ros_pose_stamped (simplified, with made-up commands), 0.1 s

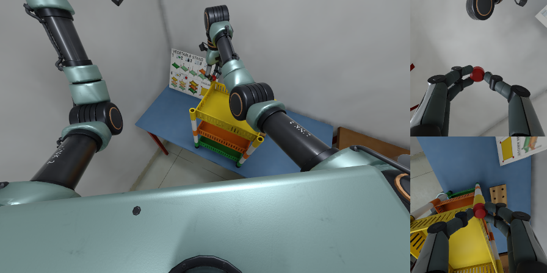R 677 -108 430, 2 -2 -100, 70 -72 2, 16, tips 0 -16 144, 12 18 146, -12 16 146. L 691 81 785, 54 -83 -15, 50 46 -74, 16, tips 0 17 144, 12 -17 146, -12 -16 145. Base. Camera 121 -6 900, 45 -5 -89, -11 -99 0
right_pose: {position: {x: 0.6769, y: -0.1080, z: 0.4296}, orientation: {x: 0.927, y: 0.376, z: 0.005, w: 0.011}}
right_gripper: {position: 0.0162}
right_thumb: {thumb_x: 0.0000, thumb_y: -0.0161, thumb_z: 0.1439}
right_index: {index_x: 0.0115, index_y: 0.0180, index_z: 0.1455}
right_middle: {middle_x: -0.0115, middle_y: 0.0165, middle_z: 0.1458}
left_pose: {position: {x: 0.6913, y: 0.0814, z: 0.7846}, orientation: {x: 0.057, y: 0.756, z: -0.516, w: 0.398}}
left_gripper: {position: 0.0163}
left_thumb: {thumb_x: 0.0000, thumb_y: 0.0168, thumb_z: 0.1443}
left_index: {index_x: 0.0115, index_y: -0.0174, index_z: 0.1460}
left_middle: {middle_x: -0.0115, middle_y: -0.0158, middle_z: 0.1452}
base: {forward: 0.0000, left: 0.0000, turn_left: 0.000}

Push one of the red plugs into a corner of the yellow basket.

right_pose: {position: {x: 0.6761, y: -0.1079, z: 0.4329}, orientation: {x: 0.926, y: 0.376, z: 0.006, w: 0.011}}
right_gripper: {position: 0.0010}
right_thumb: {thumb_x: 0.0000, thumb_y: 0.0127, thumb_z: 0.1280}
right_index: {index_x: 0.0115, index_y: -0.0054, index_z: 0.1354}
right_middle: {middle_x: -0.0115, middle_y: -0.0076, middle_z: 0.1350}
left_pose: {position: {x: 0.6894, y: 0.0816, z: 0.7850}, orientation: {x: 0.057, y: 0.757, z: -0.516, w: 0.397}}
left_gripper: {position: 0.0019}
left_thumb: {thumb_x: 0.0000, thumb_y: -0.0097, thumb_z: 0.1309}
left_index: {index_x: 0.0115, index_y: 0.0079, index_z: 0.1349}
left_middle: {middle_x: -0.0115, middle_y: 0.0080, middle_z: 0.1334}
base: {forward: -0.0001, left: 0.0001, turn_left: 0.000}
